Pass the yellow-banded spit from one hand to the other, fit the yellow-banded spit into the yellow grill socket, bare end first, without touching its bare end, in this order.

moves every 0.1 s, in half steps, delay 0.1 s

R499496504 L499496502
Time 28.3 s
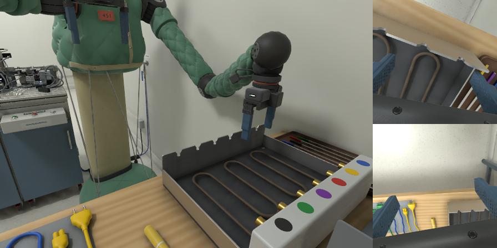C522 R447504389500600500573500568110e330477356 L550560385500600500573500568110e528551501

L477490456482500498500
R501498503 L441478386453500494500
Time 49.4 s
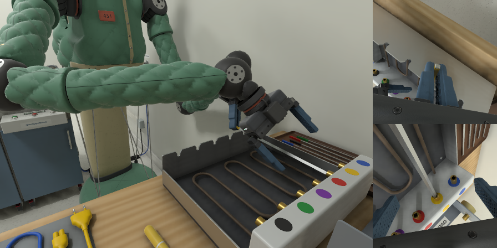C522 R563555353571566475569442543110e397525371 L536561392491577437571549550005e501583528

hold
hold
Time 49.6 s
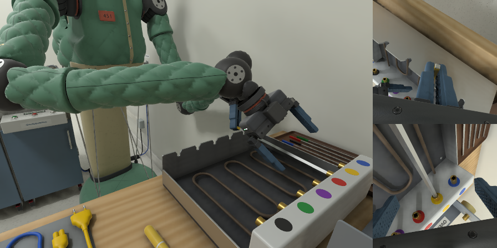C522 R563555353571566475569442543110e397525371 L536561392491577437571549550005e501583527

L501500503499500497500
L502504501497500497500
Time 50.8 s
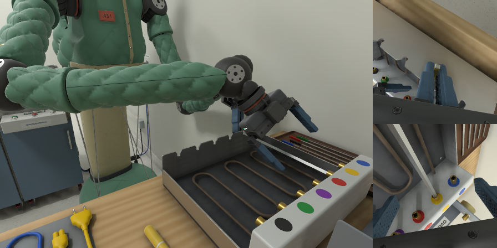C522 R563555353571566475569442543110e398525371 L538563390492576435572549549005e501583527

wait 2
L503496499498498499521
hold
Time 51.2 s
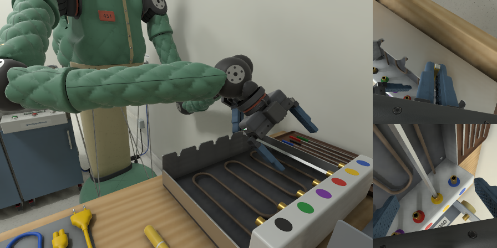C522 R563555353571566475569442543110e397525371 L538563390492576435572549549005e501583528

hold
hold
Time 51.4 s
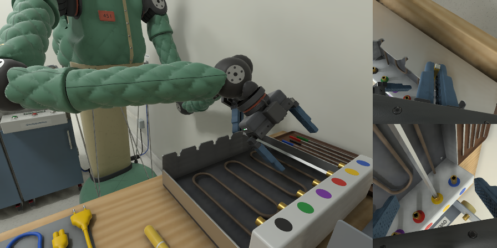C522 R563555353571566475569442543110e397525371 L538563389493576435572549549025e501583527

L499498502
hold
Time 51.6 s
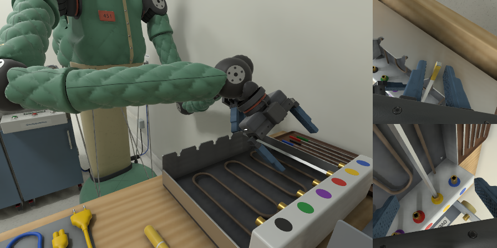C522 R563555353571566475569442543110e397525371 L538563389493575435572549549026e501583527

R499494504
R499488504 L501488509
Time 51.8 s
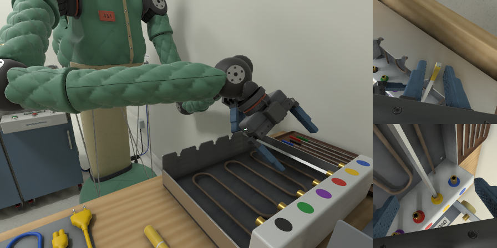C522 R563555353571566475569442543110e397525371 L538563389493575435572549549026e501583527

R499478504 L501480515500500500534
R497464508 L493468519
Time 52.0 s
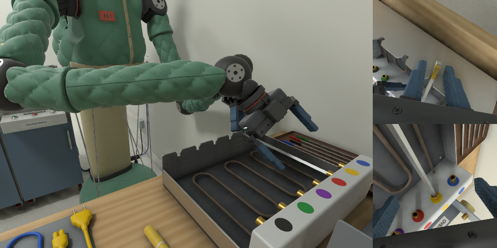C522 R563554353571566475569442543110e397525371 L538562390493575435572549549026e501583528

R495454509 L481458517
R494448511 L460448505
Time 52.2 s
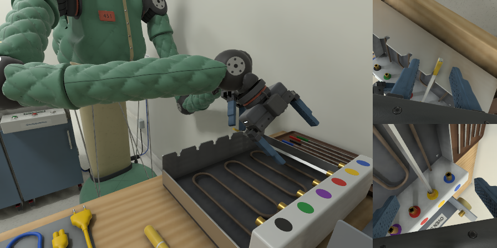C522 R562550353571566475569442543110e397524370 L537559392493575435572549549056e502583528

R495450509 L440444489
R497458508 L429444479
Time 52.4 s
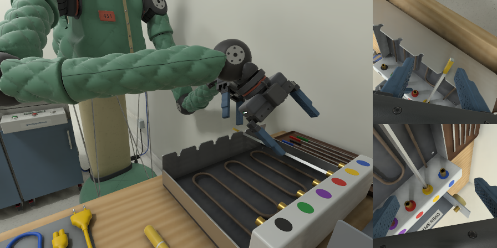C522 R561543354571566475569442543110e397521369 L530551391493575435572549549060e500582524

R498472506 L430450477
L445460482
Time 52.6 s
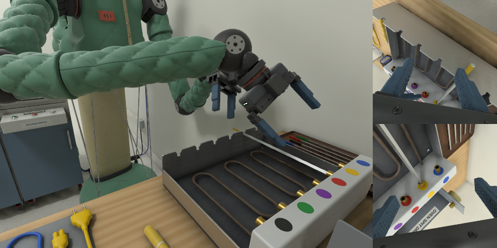C522 R561541355571566475569442543110e397520368 L525547389493575435572549549060e499582522

Re513506507 L464472489
R501496504 L484486497
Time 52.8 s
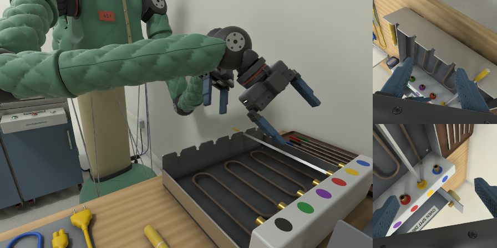C522 R561540355571566475569442543110e397519368 L519544387493576435572549549060e497581518

hold
hold
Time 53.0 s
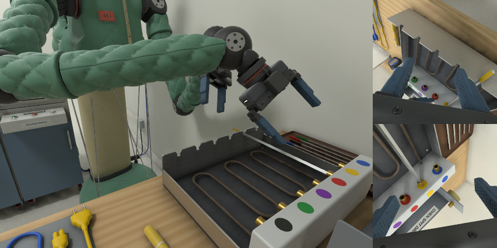C522 R561540355571566475569442543110e397520368 L518543386493575435572549549060e497581517

hold
hold
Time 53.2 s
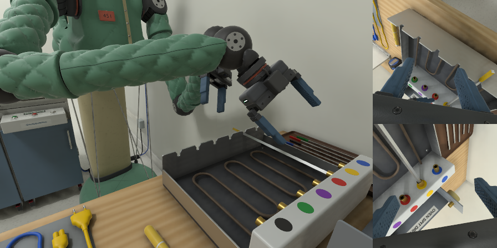C522 R561540355571566475569442543110e397520368 L518543386493575435572549549060e497581517

hold
R499498504 L499496504
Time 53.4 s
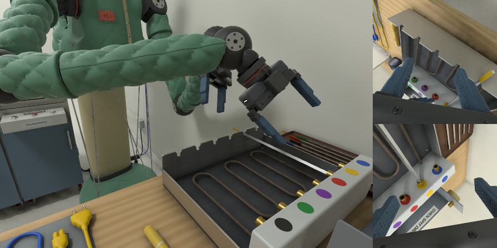C522 R561540355571566475569442543110e397520368 L518543386493575435572549549060e497581517

hold
hold
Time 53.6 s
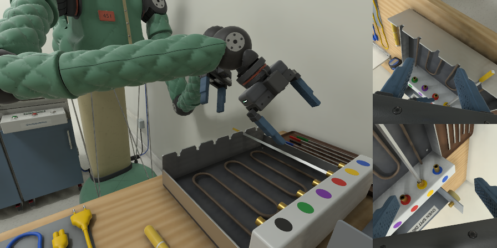C522 R561540355571566475569442543110e397520368 L518543386493575435572549549060e497581517

hold
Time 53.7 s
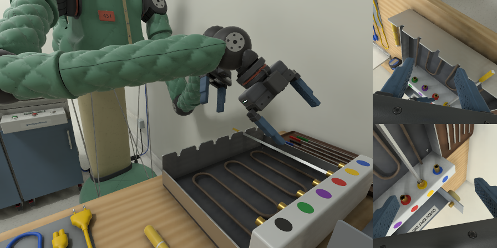C522 R561540355571566475569442543110e397520368 L518543387493575435572549549060e497581517

R499496502
done
